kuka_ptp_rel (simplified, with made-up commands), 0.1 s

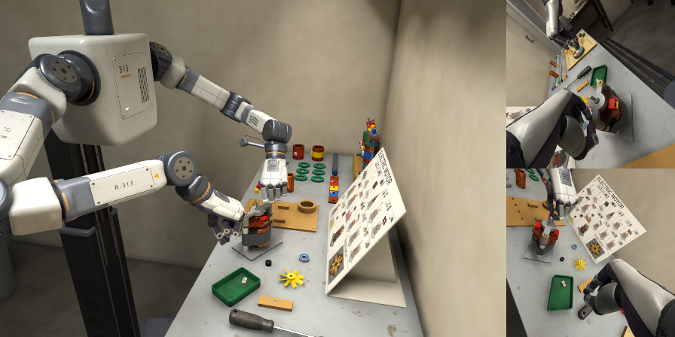R joints 34 64 -57 127 43 -57 32, 442 -203 177, -2 -1 -100, 86 50 -2, 0, tips 13 38 123, 19 48 125, 7 44 68, -10 41 61, -21 40 55. L joints 48 36 -67 97 78 -59 -41, 493 63 132, 5 2 -100, -5 100 2, 0, tips 17 -36 105, 19 -57 108, 6 -44 72, -10 -41 64, -21 -39 57. Torso joints 905. Base. Camera 668 -846 644, -22 89 -39, 97 24 -1

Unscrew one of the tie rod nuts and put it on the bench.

R: PTP_REL {A1 0.03, A2 0.07, A3 0.02, A4 -0.13, A5 0.20, A6 0.14, A7 -0.15}
L: PTP_REL {A1 -3.48, A2 -0.64, A3 2.56, A4 3.28, A5 -10.87, A6 -1.70, A7 13.94}
L: SET_thumb({thumb_x 0.3, thumb_y -1.3, thumb_z -0.5})
L: SET_middle({middle_x 0.0, middle_y 0.0, middle_z -1.2})
L: SET_ring({ring_x 0.0, ring_y 0.0, ring_z -1.3})
